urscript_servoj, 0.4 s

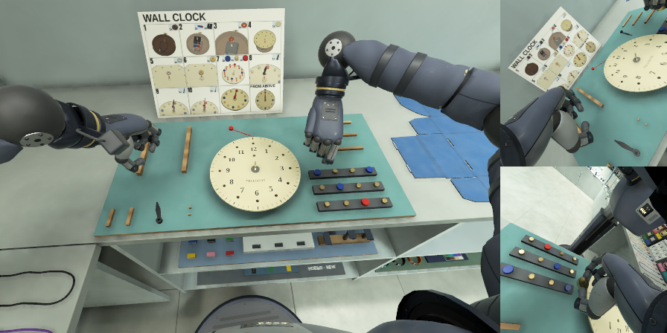R joints 85 45 -87 89 119 -107 -114, 448 -230 96, 0 -1 -100, -96 28 0, 10, tips 17 29 107, 19 63 108, 7 45 63, -10 43 56, -22 42 51. L joints 76 62 -71 131 66 -71 42, 455 167 139, 0 0 -100, -88 48 0, 11, tips 17 -29 107, 18 -65 108, 7 -44 74, -10 -41 66, -21 -39 60. Torso joints 677. Camera 123 -10 520, 59 -8 -80, -13 -99 0
servoj([1.4753, 0.7873, -1.5100, 1.5560, 2.0807, -1.8698, -1.9971]) # right
rq_move(229) # right
set_thumb([0.017, 0.029, 0.107]) # right
set_index([0.019, 0.063, 0.108]) # right
set_middle([0.007, 0.045, 0.063]) # right
set_ring([-0.010, 0.043, 0.056]) # right
set_little([-0.022, 0.042, 0.051]) # right
servoj([1.3324, 1.0792, -1.2362, 2.2894, 1.1519, -1.2401, 0.7265]) # left
rq_move(227) # left
set_thumb([0.017, -0.029, 0.107]) # left
set_index([0.018, -0.065, 0.108]) # left
set_middle([0.007, -0.044, 0.074]) # left
set_ring([-0.010, -0.041, 0.066]) # left
set_little([-0.021, -0.039, 0.060]) # left
set_torso([0.677])

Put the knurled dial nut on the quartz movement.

servoj([1.4941, 0.4988, -1.5267, 1.4683, 2.1016, -1.8365, -1.9326]) # right
rq_move(255) # right
set_thumb([0.018, 0.037, 0.103]) # right
set_index([0.020, 0.054, 0.104]) # right
set_little([-0.021, 0.042, 0.051]) # right
servoj([1.3385, 1.0791, -1.2313, 2.2895, 1.1608, -1.2454, 0.7254]) # left
rq_move(226) # left
set_thumb([0.018, -0.029, 0.107]) # left
set_ring([-0.010, -0.040, 0.066]) # left
set_torso([0.674])
